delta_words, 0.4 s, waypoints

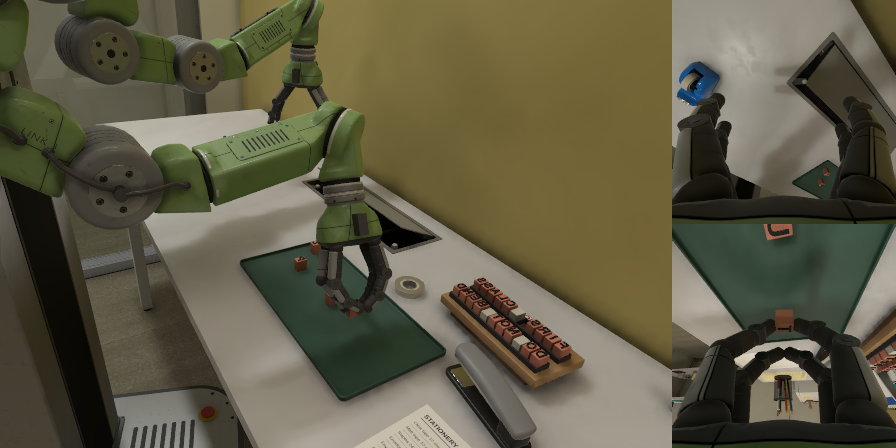R 58 434 554, 18 89 -42, 92 0 40, 16, tips 18 -15 147, 18 17 147, -18 6 144, -18 -7 144. L -67 342 1149, 0 100 0, 95 0 -31, 126, tips 18 74 147, 18 -74 147, -18 -74 147, -18 74 147. Base. Camera 504, 3 48 88, 100 -6 0

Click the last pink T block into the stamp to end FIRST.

R right 72 up 31 near 4 tipnear 1 close 15t500507498i500490497m500497499r500502499 L right 0 tipaway 0
